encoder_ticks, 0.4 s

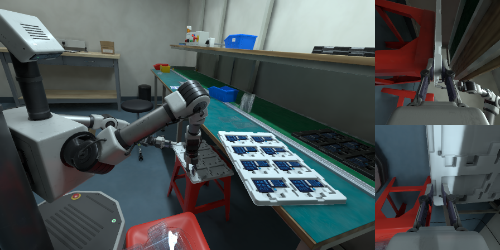R joints 138 37 113 -66 -31 -16, 478 -431 476, 5 -5 -100, 75 -66 7, 19. L joints 80 -21 33 114 -63 -50, 697 -194 463, 26 -97 0, 0 0 100, 14. Torso joints 239. Camera -229 -709 1104, 83 38 -41, 45 -89 8
3619,2473,3336,1298,1697,1871,19,2953,1812,2426,3343,1336,1478,14,239

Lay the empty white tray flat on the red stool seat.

3613,2474,3334,1299,1703,1867,16,2939,1813,2406,3336,1341,1483,10,239
